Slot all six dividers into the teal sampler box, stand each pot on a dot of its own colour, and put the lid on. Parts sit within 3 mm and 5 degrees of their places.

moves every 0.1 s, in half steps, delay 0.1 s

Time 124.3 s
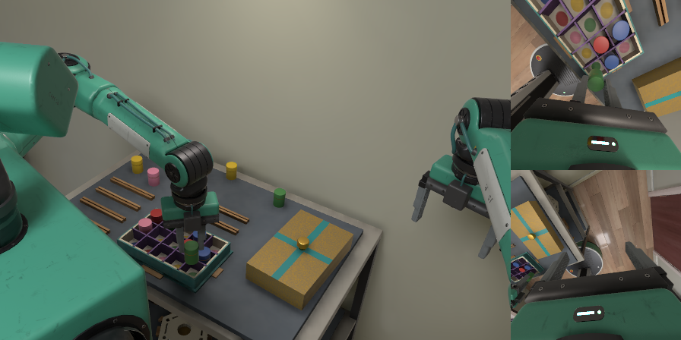C535 R590639407500600500572499430110e579606317 L476688444500600500597500523030e403620499

hold
hold
hold
L501498497
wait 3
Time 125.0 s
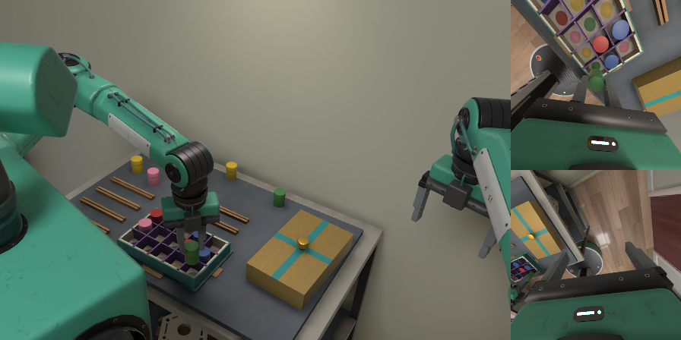C535 R590639407500600500572499430110e579606317 L476688443500600500597500523030e403620499

L498524501
L496548502
L496560502
L498554501
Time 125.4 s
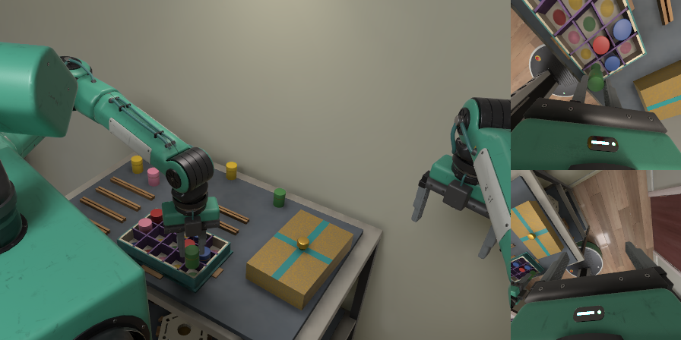C535 R590639407500600500572499430110e579606317 L476693443500600500597500523030e403623499

L497538499
L497518499500500500516
L499506498
hold
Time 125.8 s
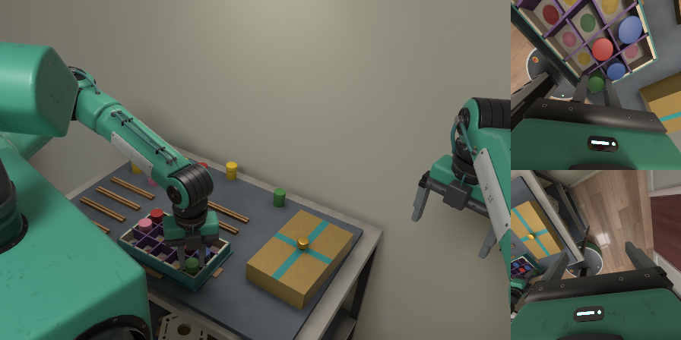C535 R590639407500600500572499430110e579606317 L476701444500600500597500523036e404628499

hold
L497494499
L497468499e497476503
L495444504
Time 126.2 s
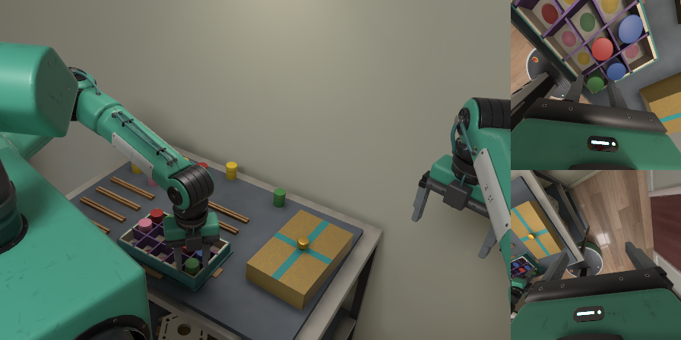C535 R590639407500600500572499430110e579606317 L477701444500600500597500523046e404628499

L485446531
L474464560
L464482586
L460492595
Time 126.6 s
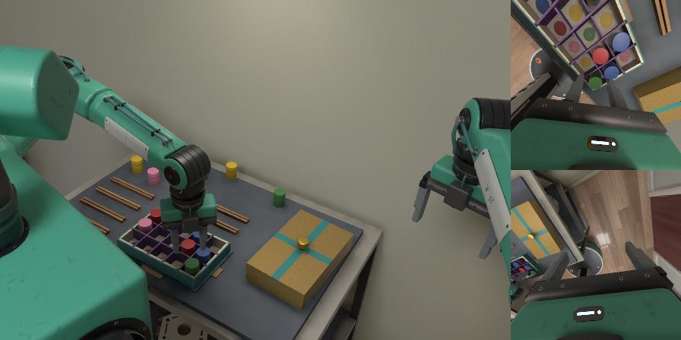C535 R590639407500600500572499430110e579606317 L473691452500600500597500523046e392622500

L459496598
L460498597e423496495
L460498597e430492492
L460498597e437494491
